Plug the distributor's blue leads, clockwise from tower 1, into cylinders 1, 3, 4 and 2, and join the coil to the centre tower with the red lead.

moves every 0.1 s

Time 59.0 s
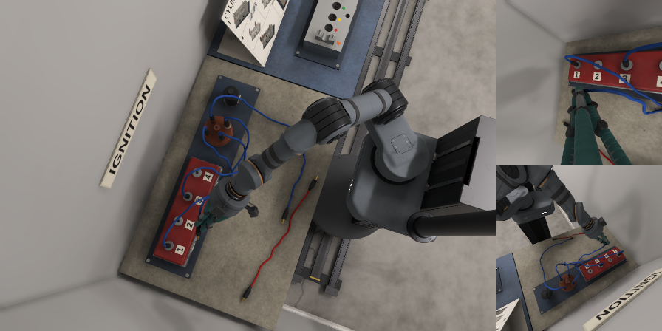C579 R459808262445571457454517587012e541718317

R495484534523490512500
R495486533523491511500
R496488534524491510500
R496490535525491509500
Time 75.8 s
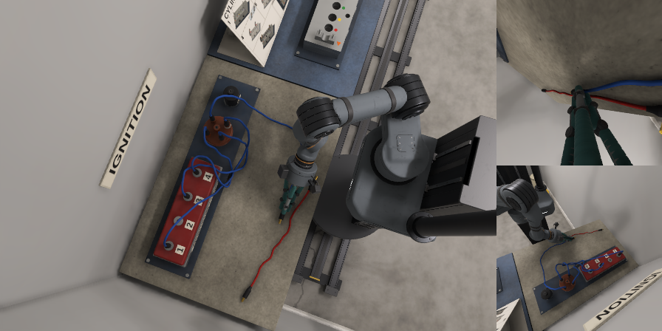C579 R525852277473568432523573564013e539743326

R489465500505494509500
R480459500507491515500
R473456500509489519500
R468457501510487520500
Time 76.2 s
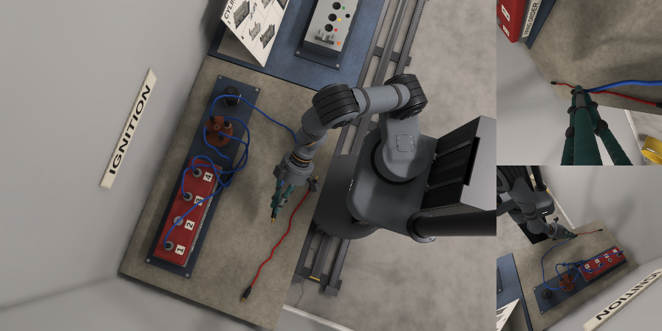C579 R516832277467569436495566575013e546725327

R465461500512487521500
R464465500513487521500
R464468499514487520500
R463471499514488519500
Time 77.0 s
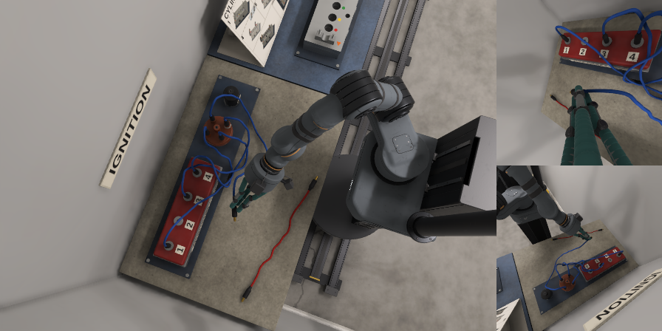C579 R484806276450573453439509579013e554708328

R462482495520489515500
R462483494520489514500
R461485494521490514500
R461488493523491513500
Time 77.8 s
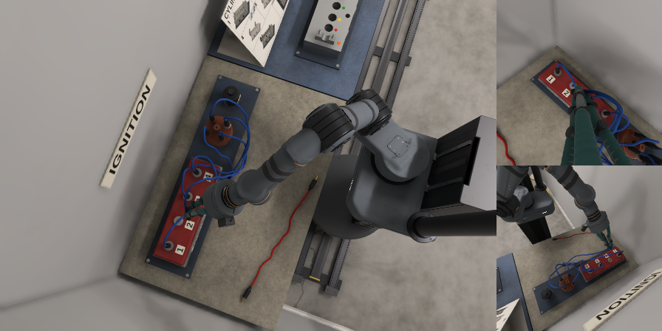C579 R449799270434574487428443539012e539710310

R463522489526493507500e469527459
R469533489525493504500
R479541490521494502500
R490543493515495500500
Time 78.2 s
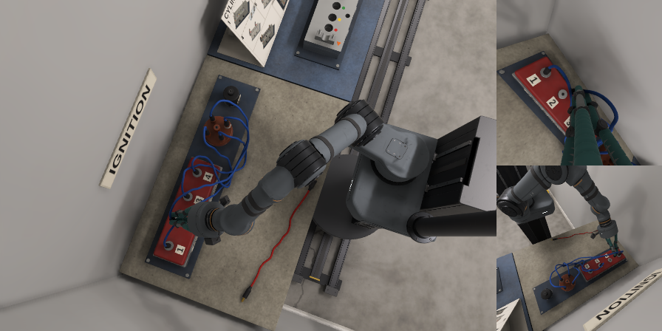C579 R437813266432573506428432510012e525722293

R498536497508497500500
R501525501
R502515501500499499500
hold
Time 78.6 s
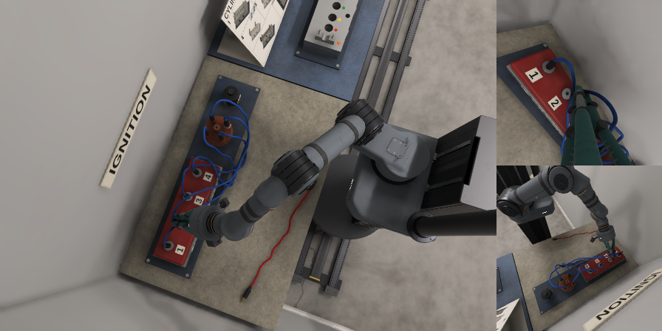C579 R437822266432573508428431506012e522731289

hold
R500501500
hold
hold
hold
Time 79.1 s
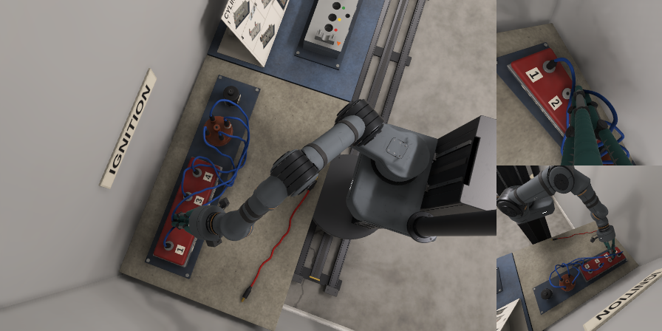C579 R437822266432573507427432506012e522731289

hold
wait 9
R501502500501500499500
R501504500501500497500
R501506500502500496500
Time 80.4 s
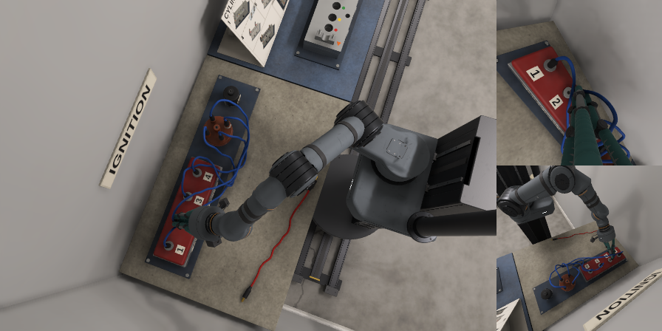C579 R437823266434575508425434505012e521730288

R501507500502500497500
R501506499501500498500
R501505500
R500506500
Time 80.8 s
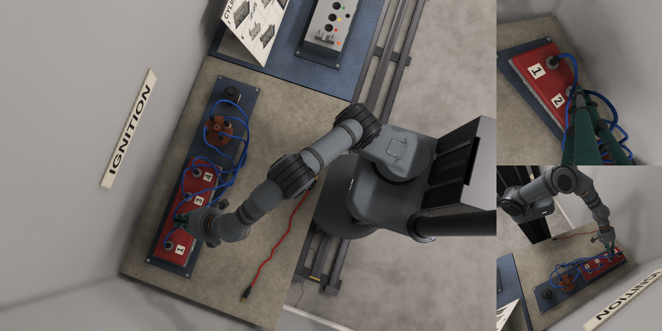C579 R438825266436576509424436504012e520731287

R500506500
R500506500
R500507500
R500508500
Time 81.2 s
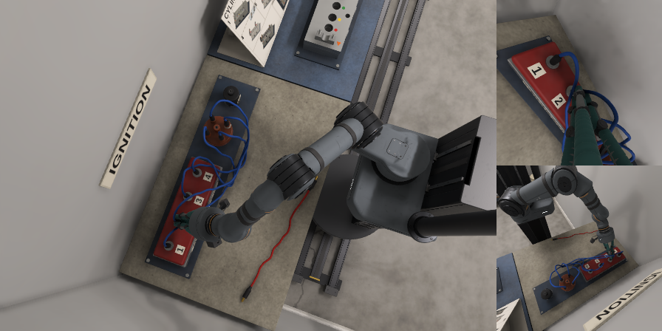C579 R438827266435576509424435504012e520733287

R500508500
hold
hold
hold
R499500500500500500500
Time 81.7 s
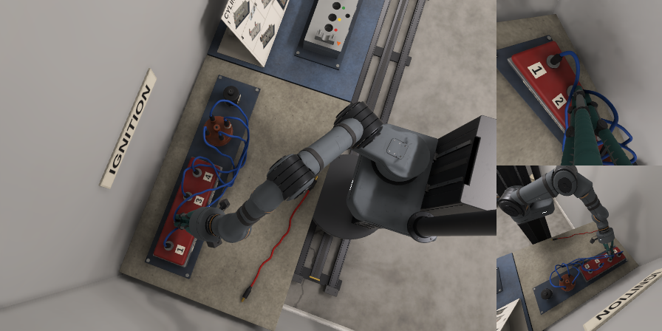C579 R438828266435576509424435504012e519733287

hold
R499500500
hold
hold
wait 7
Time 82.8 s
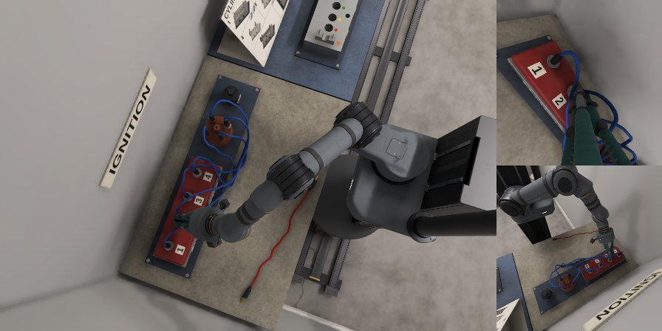C579 R438828266436576509424435504012e519733287

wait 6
R500503500
R500507501
R500512501500500499500
R501517501
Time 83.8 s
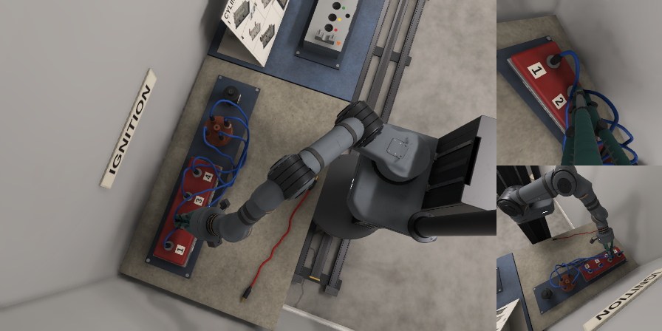C579 R438828266435575509425434505012e519734287

R502520501
R502523501
R502524502
R502525502
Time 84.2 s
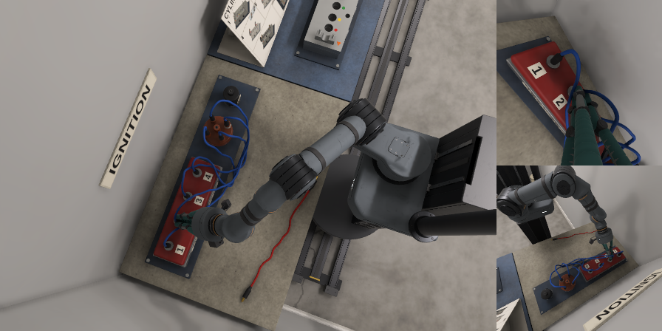C579 R438829266432573509427432505012e520736287

R502523502
hold
hold
hold
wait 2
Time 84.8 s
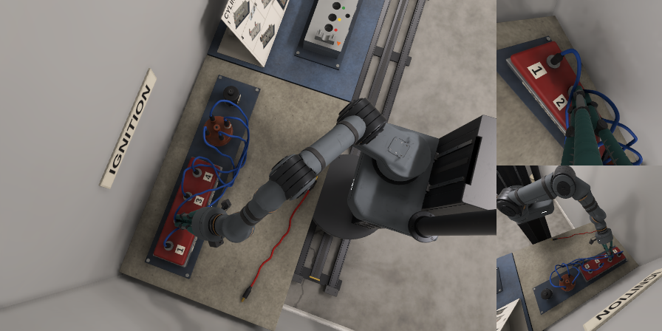C579 R438829266432573509427432505012e520737287

R501515501
R499507501
R499502501
R499498501
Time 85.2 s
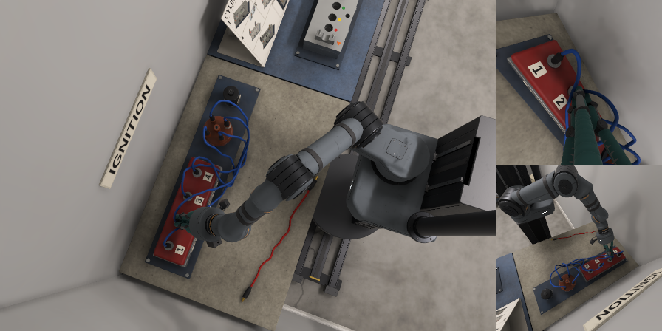C579 R438829266436576509424435505012e519734287

R499497501
hold
hold
R500497500
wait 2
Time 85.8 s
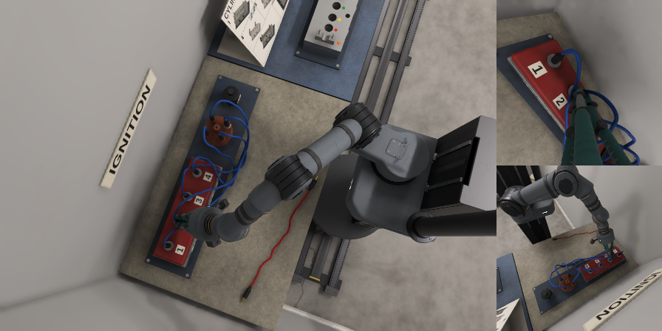C579 R438829266437577509423436505012e519733287

hold
hold
hold
hold
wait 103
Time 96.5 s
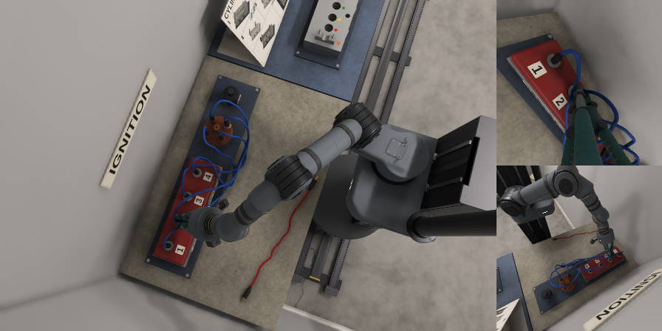C579 R438829266437577509423436505012e519734287

R501496500501500501519
R502494500
R509490499
R516484497
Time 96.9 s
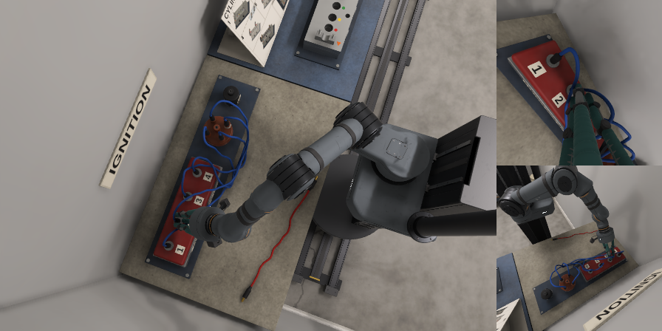C579 R439826266436576509424435504027e520731287

R524474496
R532466494498501500500
R538464489490506500500
R540466486481512500500
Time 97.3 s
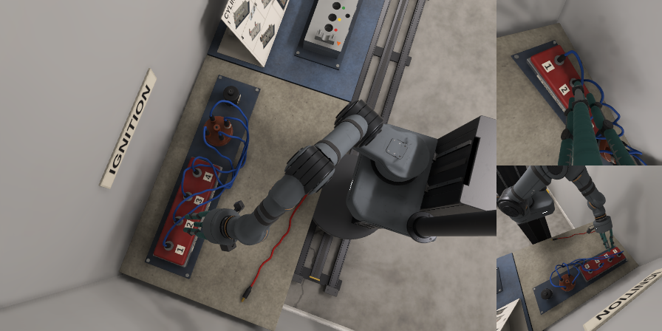C579 R452812262435576506425435511031e531719290

R537475482477513498500
R533485477476513496500
R529493473475512495500
R526498472475512494500
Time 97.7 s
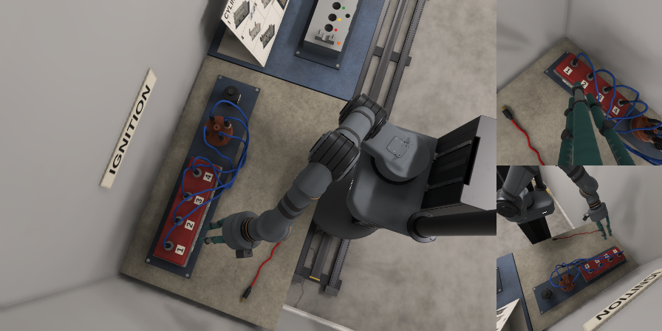C579 R466804252437577491429448547031e543713296

R524501473475512492500
R522503472476512490500
R520505473477512489500
R518506474477512489500
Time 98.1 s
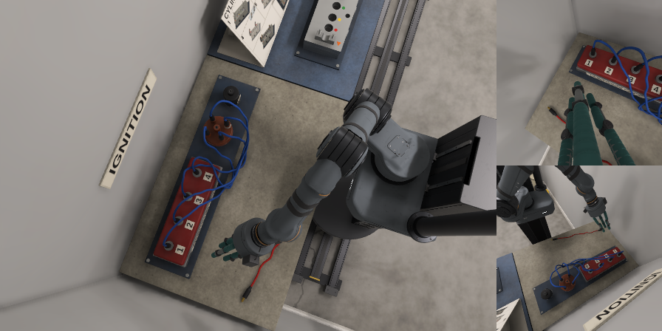C579 R475804241442578476435474571031e547713297

R518507474478512489500
R518508475479513488500
R516510475479513487500
R515511475480513486500
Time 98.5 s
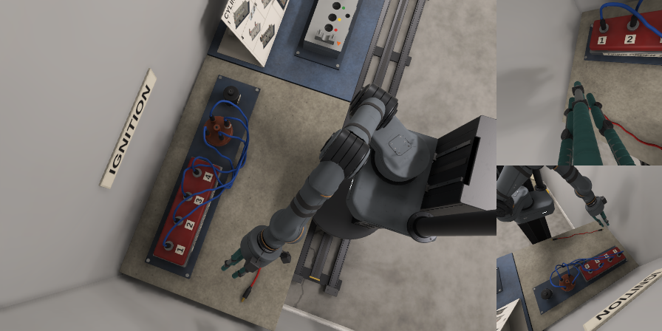C579 R483808228450576459452515586031e549718297

R515513476480514485500
R515515476481514485500
R514519477482514485500
R513522479483515484500
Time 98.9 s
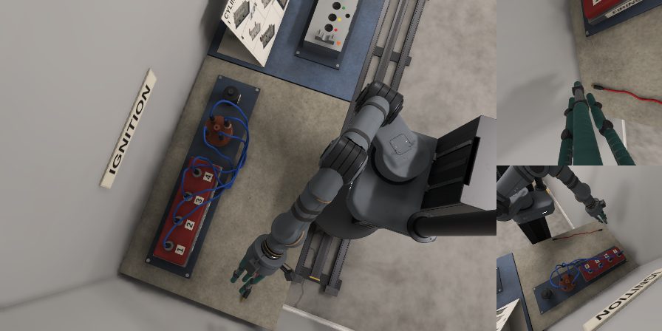C579 R489814217456573448478548585031e549726294

R511526481484515483500
R509531484485516483500
R507537488486517484500
R505541492487517485500
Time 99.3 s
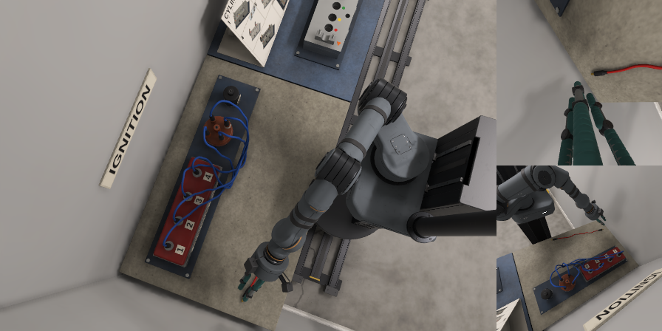C579 R493828210460571441514568572031e549739290

R503543496489515486500
R501543499491512489500
R499535500495507494500e499531498
R501524501e500522499
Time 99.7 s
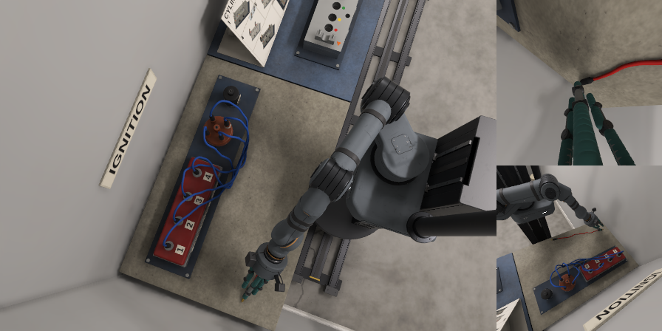C579 R493845208461569439537572558031e547754288

R502512501e500511499
Re501505500
R499500500
hold
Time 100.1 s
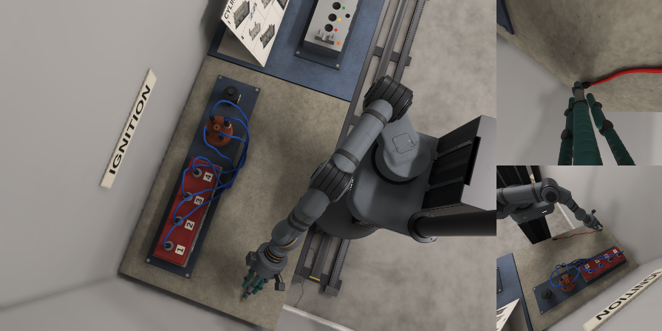C579 R494848209461569439537572558031e548757288

hold
R500502500499500500500
R501505500498500501500
R502508501497500501500
